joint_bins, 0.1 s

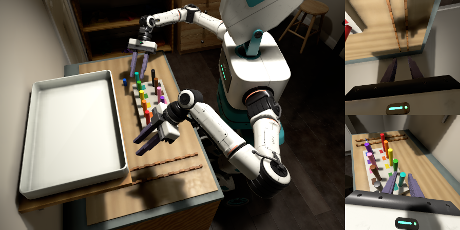R joints 85 55 -74 99 -66 59 -34, 531 -107 143, 23 73 -64, 95 -30 0, 39. L joints 135 70 -111 127 -106 82 -111, 496 329 202, 66 15 -73, -22 98 0, 39. Torso joints 235. Base. Camera 403 792 929, -3 -64 -77, -100 4 0

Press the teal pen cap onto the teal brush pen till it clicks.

128 128 128 128 128 128 128 78 128 128 128 128 128 128 128 78 128 128 128 128
